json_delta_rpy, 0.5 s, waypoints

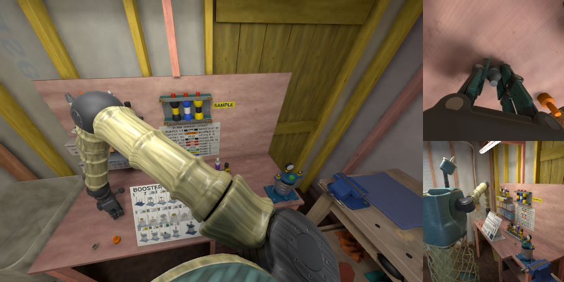R 786 -34 23, -1 -1 -100, -98 18 1, 26. Base. Head -49 35. Camera 108 -67 822, 53 -62 -58, -76 -65 0

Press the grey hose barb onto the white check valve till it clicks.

{"arm": {"position": {"x": -58.9, "y": -159.3, "z": 65.1}, "rotation": {"roll": 0.2, "pitch": 0.0, "yaw": 4.2}, "grip": 0.14}, "head": {"pan": 0.1, "tilt": 0.0}}
